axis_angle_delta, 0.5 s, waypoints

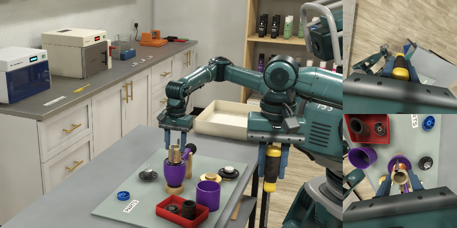R 416 -331 1002, 0 0 -100, 77 -64 0, 45. L 428 298 1215, 0 1 -100, 88 -47 0, 29. Base. Camera 890 998 1622, -31 -89 -33, -95 32 2

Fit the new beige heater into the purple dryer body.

right position: 0.0 0.0 -0.6; rotation: -0.28 -0.96 -0.04 0.1; gripper: 3.5
left position: 0.0 0.0 0.0; gripper: 0.1
